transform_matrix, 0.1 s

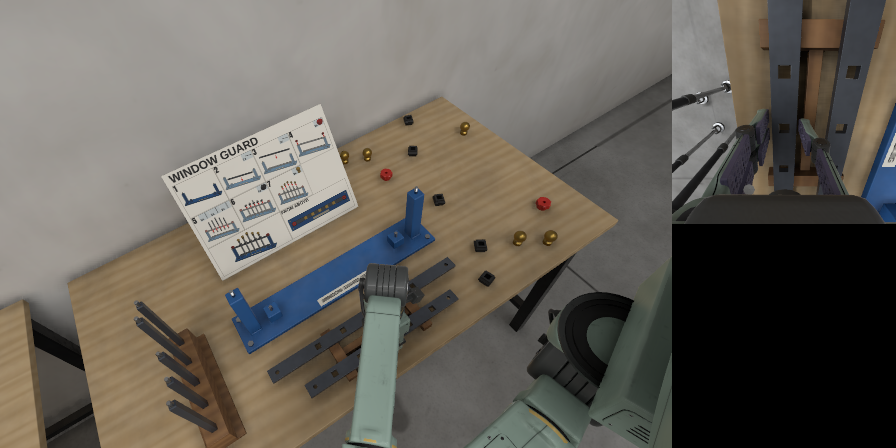R 524 52 33, 0 0 -100, 94 -34 0, 38. Base. Camera 350 318 874, 43 -42 -80, -78 -62 -9
matrix: 0.338 0.941 0.000 0.524 0.941 -0.338 0.000 0.052 0.000 0.000 -1.000 0.033; gripper: 0.038
base: 0.000 0.000 0.000

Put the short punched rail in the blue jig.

matrix: 0.338 0.941 0.001 0.524 0.941 -0.338 0.000 0.052 0.000 0.001 -1.000 0.033; gripper: 0.002
